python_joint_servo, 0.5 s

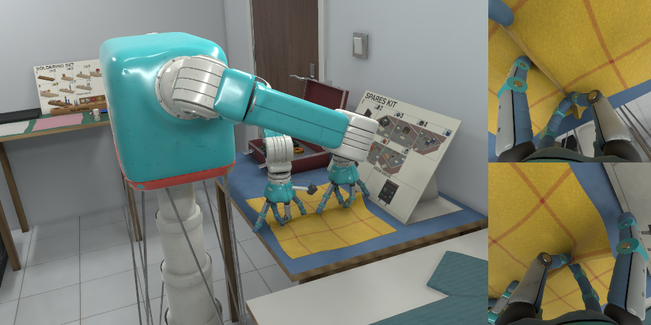R joints 63 25 -79 77 -112 74 -31, 458 -92 21, 1 -1 -100, 13 -99 1, 0, tips 0 -7 122, 85 0 116, 0 6 122, -88 0 116. L joints 68 -2 -93 83 -115 75 21, 263 -87 11, -1 0 -100, 13 -99 -1, 0, tips 0 6 120, 76 0 122, 0 -5 119, -80 0 120. Torso joints 524. Base. Camera -145 -1058 620, 29 88 -37, 94 -34 -7
right.servo_j([1.101, 0.428, -1.384, 1.345, -1.952, 1.300, -0.543])
right.gripper.move(0.000)
right.move_thumb(0.000, -0.007, 0.122)
right.move_index(0.085, 0.000, 0.116)
right.move_middle(0.000, 0.006, 0.122)
right.move_ring(-0.088, 0.000, 0.116)
left.servo_j([1.189, -0.038, -1.626, 1.454, -2.002, 1.314, 0.362])
left.gripper.move(0.000)
left.move_thumb(0.000, 0.006, 0.120)
left.move_index(0.076, 0.000, 0.122)
left.move_middle(0.000, -0.005, 0.119)
left.move_ring(-0.080, 0.000, 0.120)
torso.move(0.524)
base.move(0.000, 0.000, 0.000)

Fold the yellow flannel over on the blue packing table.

right.servo_j([1.101, 0.427, -1.384, 1.341, -1.951, 1.298, -0.546])
right.gripper.move(0.050)
right.move_thumb(0.000, -0.032, 0.123)
right.move_index(0.097, 0.000, 0.109)
right.move_middle(0.000, 0.032, 0.123)
right.move_ring(-0.097, 0.000, 0.108)
left.servo_j([1.187, -0.039, -1.627, 1.450, -2.001, 1.312, 0.359])
left.move_thumb(0.000, -0.015, 0.104)
left.move_middle(0.000, 0.023, 0.095)
left.move_ring(-0.084, 0.000, 0.118)
base.move(0.000, 0.000, 0.001)
